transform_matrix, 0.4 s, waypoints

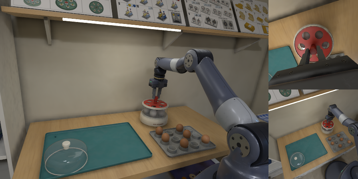R 681 -218 176, 7 -2 -100, -22 -97 0, 26. Base. Camera -58 563 540, 75 -60 -29, -61 -79 7
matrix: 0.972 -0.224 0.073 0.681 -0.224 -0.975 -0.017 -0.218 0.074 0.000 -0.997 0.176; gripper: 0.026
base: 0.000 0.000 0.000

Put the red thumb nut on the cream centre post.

matrix: 0.972 -0.225 0.071 0.681 -0.224 -0.974 -0.016 -0.217 0.073 -0.001 -0.997 0.175; gripper: 0.038
